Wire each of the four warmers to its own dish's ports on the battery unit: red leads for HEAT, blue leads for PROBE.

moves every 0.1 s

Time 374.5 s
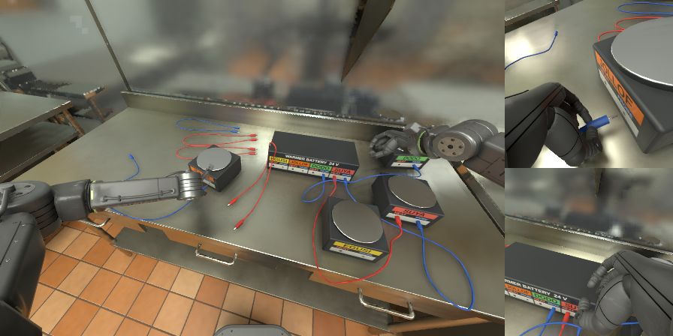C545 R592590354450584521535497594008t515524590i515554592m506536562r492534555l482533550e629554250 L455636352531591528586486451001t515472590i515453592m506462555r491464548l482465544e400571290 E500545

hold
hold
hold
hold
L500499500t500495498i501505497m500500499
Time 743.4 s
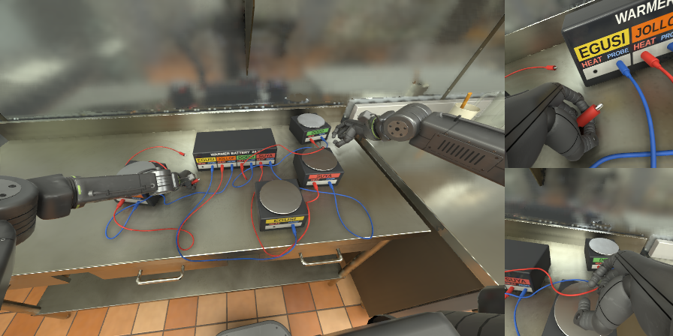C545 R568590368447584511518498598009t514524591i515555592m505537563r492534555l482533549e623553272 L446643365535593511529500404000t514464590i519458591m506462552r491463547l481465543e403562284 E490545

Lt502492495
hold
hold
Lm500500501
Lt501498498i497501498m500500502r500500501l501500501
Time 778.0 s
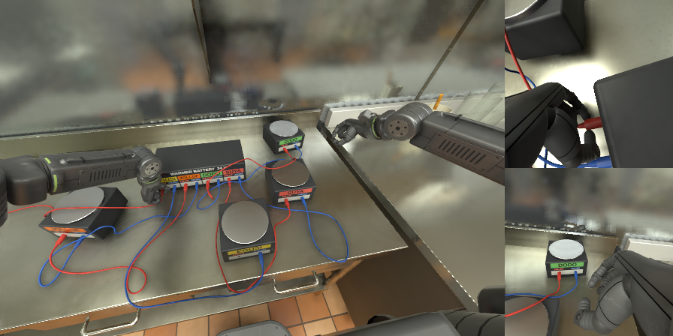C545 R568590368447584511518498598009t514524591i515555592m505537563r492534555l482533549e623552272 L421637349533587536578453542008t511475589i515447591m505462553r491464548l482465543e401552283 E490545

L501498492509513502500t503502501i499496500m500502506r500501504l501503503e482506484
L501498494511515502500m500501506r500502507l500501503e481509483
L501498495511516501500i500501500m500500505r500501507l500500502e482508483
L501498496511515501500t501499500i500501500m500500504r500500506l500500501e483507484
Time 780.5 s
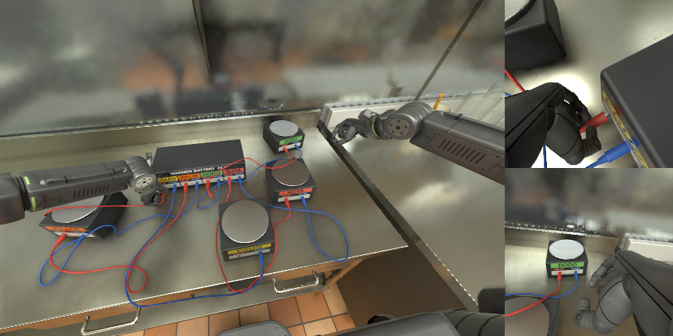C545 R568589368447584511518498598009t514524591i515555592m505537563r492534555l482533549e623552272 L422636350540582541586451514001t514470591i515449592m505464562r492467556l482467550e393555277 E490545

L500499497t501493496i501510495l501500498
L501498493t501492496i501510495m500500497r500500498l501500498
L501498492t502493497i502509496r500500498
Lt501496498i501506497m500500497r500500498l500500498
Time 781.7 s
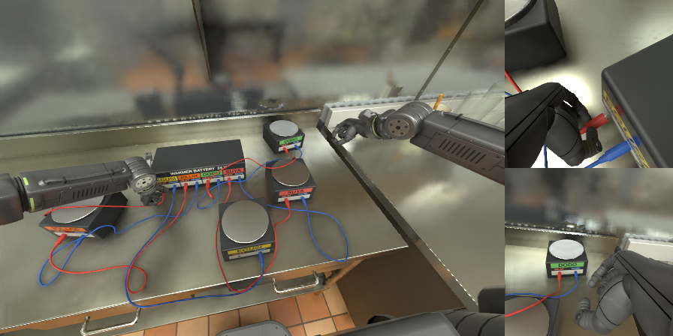C545 R568589368447584511518498598009t514524591i515555592m505537563r492534555l482533549e623552272 L422636350540582541586451514002t514471591i515451592m505462553r492466549l482466544e393555276 E490545

L499500505r499499499l500499499
Lt501494497i501507497
Lt501493497
Lt502492496i502508496r500499499
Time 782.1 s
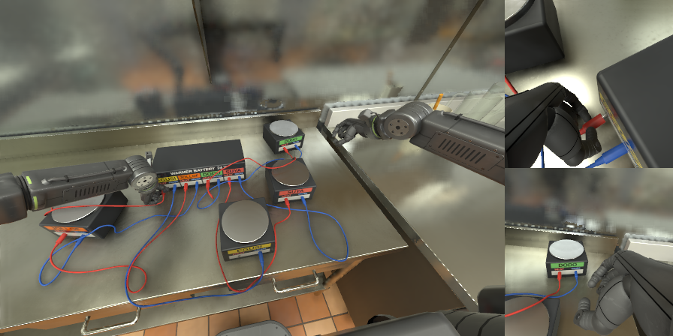C545 R568589368447584511518498598009t514524591i515555592m505537563r492534555l482533549e623552272 L422636351540582542586451514002t514471590i515451592m505462553r491465548l482465543e393556277 E490545

Lt502491496i502509495
Lt502488494i502512493
L500499500499502500500t503482489i503518488
L499498501498504499500t503481488i502519486
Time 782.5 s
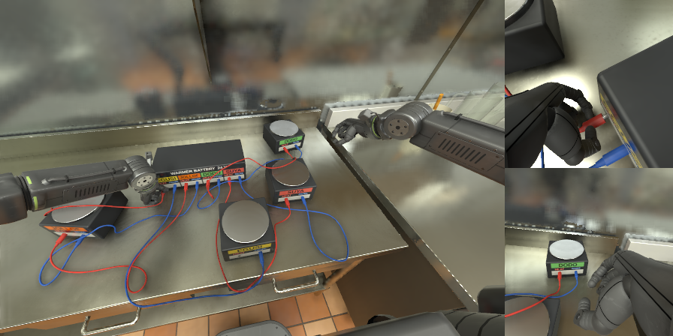C545 R569589368447584511518498598009t514524591i515555592m505537563r492534555l482533549e623552272 L422637351540582541586451514001t513470590i518450593m505462553r491464547l482465543e394556277 E490545

L499497501497505499500
L499497500496506499500i503520485
L498498499495506499500
L498498499495505500500m500500499
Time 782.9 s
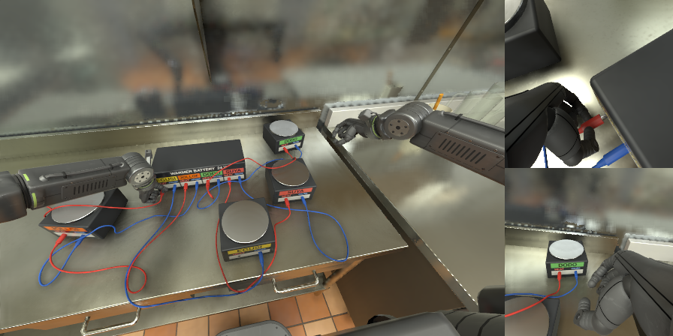C545 R568589368447584511518498598009t514524591i515555592m505537563r492534555l482533549e623552272 L421636351544583534586450511001t512470590i515451593m505462553r491464547l482465543e393555277 E490545

L499499500497504500500
Lt505483489i504518487
Lt506482488i505520486
hold
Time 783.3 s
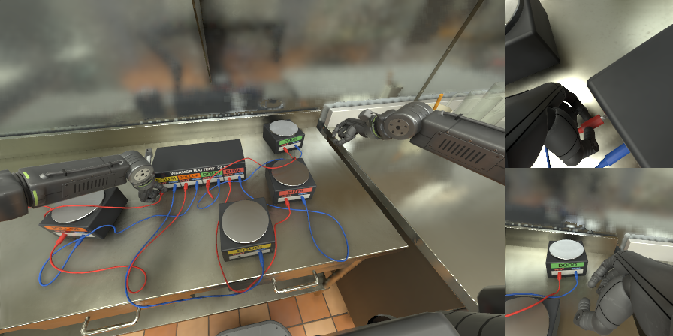C545 R568589368447584511518498598009t514524591i515555592m505537563r492534555l482533549e623552272 L421636351544584532586451510001t511470590i515451593m505462552r491464547l482465543e394555277 E490545

hold
hold
L501500501
L501500502
L501500503
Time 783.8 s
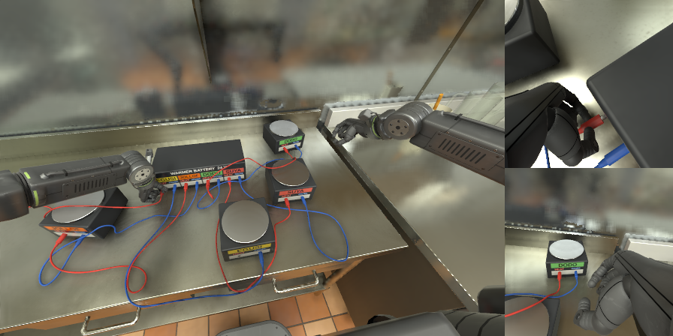C545 R568589368447584511518498598009t514524591i515555592m505537563r492534555l482533549e623552272 L421636351544584532586451510001t512470590i515451593m505462552r491464547l482465543e394556277 E490545

hold
hold
hold
L501499503t505481487i504520485
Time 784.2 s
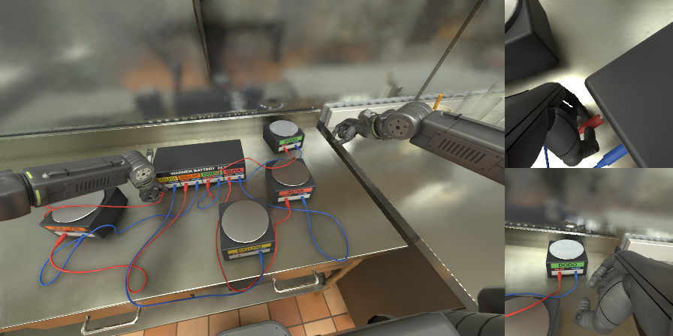C545 R568589368447584512518498598009t514524591i515555592m505537563r492534555l482533549e623552273 L421636352544584532586451510001t512470590i515451593m505462552r491464547l482465543e394556278 E490545

L501499504500500500500t506480487i505520485
L501499505
L501499505t505480487
L501499505
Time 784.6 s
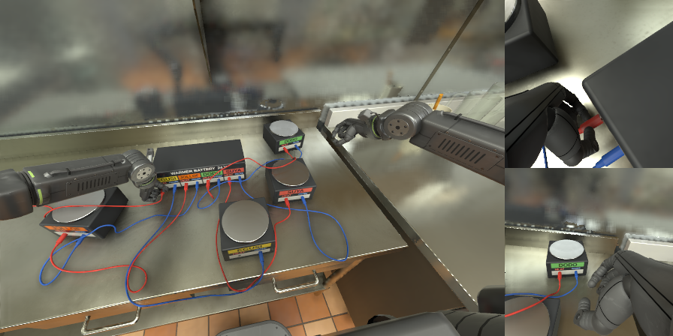C545 R568589368447584512518498598009t514524591i515555592m505537563r492534555l482533549e623553273 L421636353544584532586451511000t511470590i515451593m505462552r491464547l482465543e395556279 E490545

hold
hold
hold
L502498505t507480486i505521484
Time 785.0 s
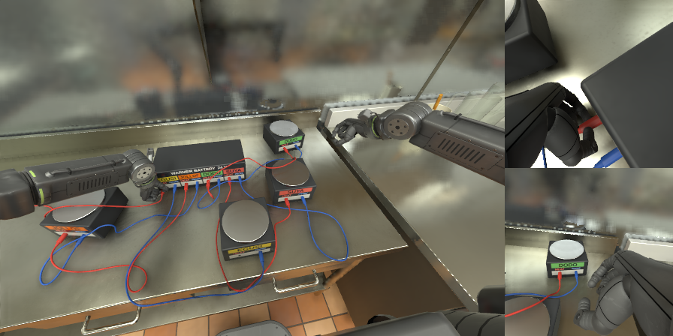C545 R568589368447584512518498598009t514524591i515555592m505537563r492534555l482533549e623553273 L421636353544584532586451511000t511469590i515451593m505462552r491464547l482465543e395556279 E490545

L503498506t507479485i505522483
L503498507
L503498508
L503498509
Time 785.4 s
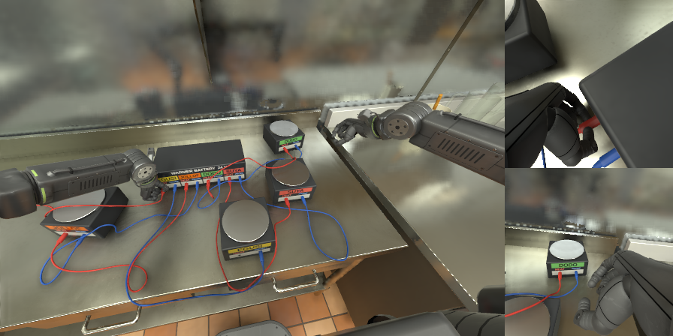C545 R568589368447584512518498598009t514524591i515555592m505537563r492534555l482533549e623553273 L421636354544584532586451511000t511469590i515450593m505462552r491464547l482465543e396556280 E490545

L503498509
hold
hold
hold
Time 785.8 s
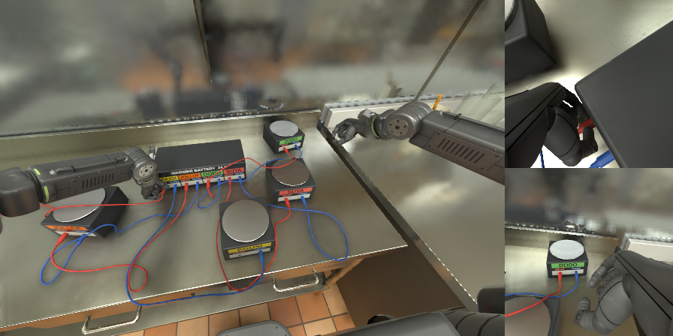C545 R568589368447584512518497598009t514524591i515555592m505537563r492534555l482533549e623553274 L422636355544584532586450511000t511469590i515450592m505462552r491464547l482465543e397557281 E490545

hold
L501499504t507481488i505521485
L501499502t506482489i504520486
L500500499t506483489i504519486
L500500497i504519487
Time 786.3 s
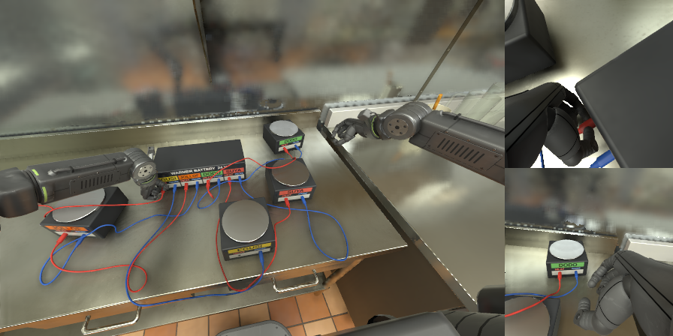C545 R568589368447584512518498598009t514524591i515555592m505537563r492534555l482533549e623553273 L421636354544584532586450511000t511469590i515450592m505462552r491464547l482465543e396556280 E490545

Lt506484490i504518488
L500499498t505484490
hold
hold
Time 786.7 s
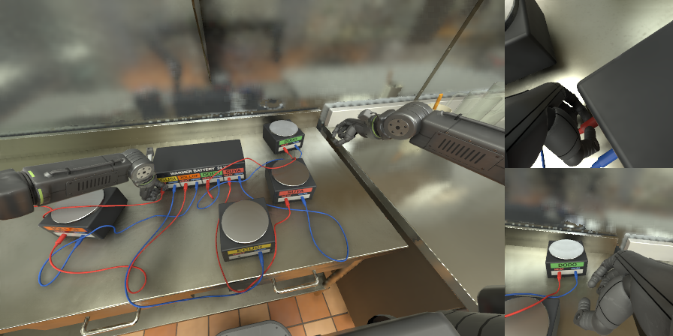C545 R568589368447584511518498598009t514524591i515555592m505537563r492534555l482533549e623552272 L421636353544584532586450510001t513470590i515451592m505462552r491464547l482465543e395556278 E490545

Lt503488493i503513492
Lt501496498i501505498
Lt500501500i500499500
L500500500t500501500
Lt500502500i500498500
Lt500503500i500498500
L500500499t500506501i499494500m500500502r500500501l500500501
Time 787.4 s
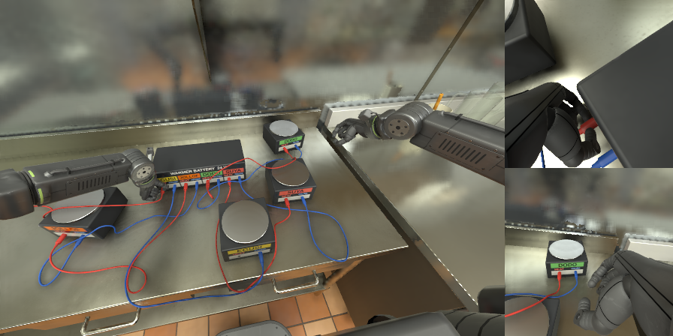C545 R568589368447584511518498598009t514524591i515555592m505537563r492534555l482533549e623552272 L421636353544584532586451510004t512472590i515449592m505462552r491464547l482465543e395556278 E490545

Lt501505500i499495499m500501505r500501504l500501503
Lt502503500i500497499m500501507r500501503
Lt502500500i500500499m500501506r500501505l501502504
Li500501500m500500505r500501504
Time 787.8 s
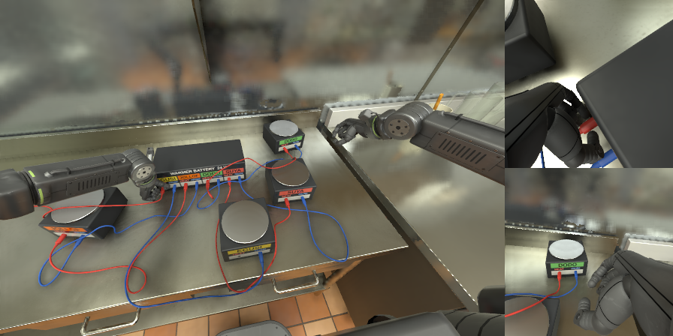C545 R568589368447584511518498598009t514524591i515555592m505537563r492534555l482533549e623552272 L421636353544584532586451510010t514477590i514444592m505464559r492466551l482466546e395556278 E490545

Lr500501504l501501503
Lr500500502
Lm500500501
Lr500500501l500500501
L499498498
L499497498
